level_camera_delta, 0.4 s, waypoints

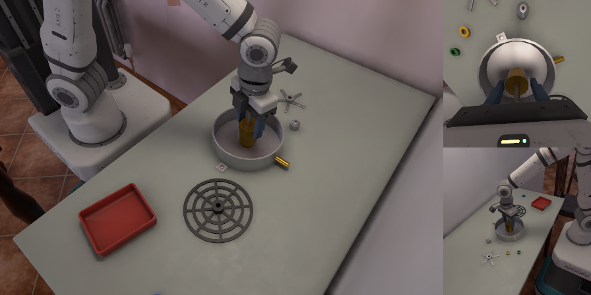R 73 533 488, 0 100 0, 55 0 -84, 57. Camera 604, 1 79 62, 100 -1 0

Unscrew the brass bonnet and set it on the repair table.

R500500500500519500481
